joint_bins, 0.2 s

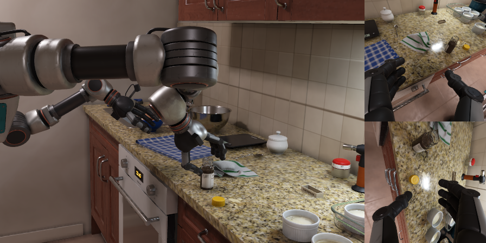R joints 101 55 -115 112 -130 58 -96, 607 -298 140, 63 -5 -78, 76 -18 62, 55, tips 0 -37 145, 23 36 147, 0 35 146, -23 36 146. L joints 34 19 -23 98 -133 69 -106, 660 61 164, 57 -57 -59, -71 -71 0, 84, tips 0 52 145, 23 -50 146, 0 -50 146, -23 -50 147. Torso joints 814. Camera -191 -1120 511, 63 74 -22, 77 -64 3

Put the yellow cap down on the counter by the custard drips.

128 134 130 144 108 135 143 111 128 128 128 128 128 128 128 128 128 128 128 128 128 128 128 128 128 128 128 172 128 128 128 128 128 128 128 128 128 128 128 128 128
